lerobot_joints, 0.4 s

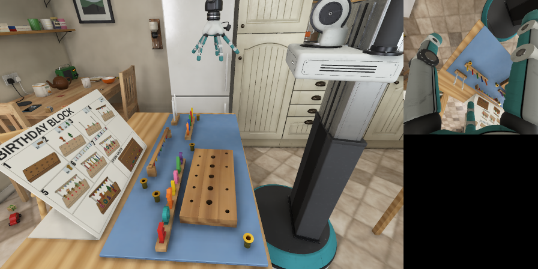R joints 10 14 118 0 48 -100, 503 -74 331, 0 0 -100, 0 100 0, 158, tips 0 -90 147, 112 -37 130, 53 73 147, -53 73 147, -112 -37 130. Torso joints 884. Base. Camera 284 905 473, 24 -83 -51, -96 -27 -2
{"j1.pos": 9.6, "j2.pos": 13.7, "j3.pos": 118.2, "j4.pos": -0.1, "j5.pos": 48.2, "j6.pos": -99.6, "grip.pos": 100, "thumb_x.pos": 0.0, "thumb_y.pos": -89.9, "thumb_z.pos": 146.7, "index_x.pos": 112.5, "index_y.pos": -36.7, "index_z.pos": 129.5, "middle_x.pos": 52.8, "middle_y.pos": 72.7, "middle_z.pos": 146.7, "ring_x.pos": -52.8, "ring_y.pos": 72.7, "ring_z.pos": 146.7, "little_x.pos": -112.5, "little_y.pos": -36.7, "little_z.pos": 129.5, "t1.pos": 883.8, "forward.pos": 0.0, "left.pos": 0.0, "turn_left.pos": 0.0}

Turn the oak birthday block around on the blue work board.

{"j1.pos": 7.3, "j2.pos": 12.0, "j3.pos": 119.7, "j4.pos": -0.1, "j5.pos": 48.4, "j6.pos": -97.8, "grip.pos": 97, "thumb_x.pos": 0.0, "thumb_y.pos": -84.4, "thumb_z.pos": 146.7, "index_x.pos": 112.8, "index_y.pos": -36.9, "index_z.pos": 129.4, "middle_x.pos": 50.3, "middle_y.pos": 69.3, "middle_z.pos": 146.7, "ring_x.pos": -50.3, "ring_y.pos": 69.3, "ring_z.pos": 146.7, "little_x.pos": -112.8, "little_y.pos": -36.9, "little_z.pos": 129.4, "t1.pos": 883.8, "forward.pos": 0.0, "left.pos": 0.0, "turn_left.pos": 0.0}
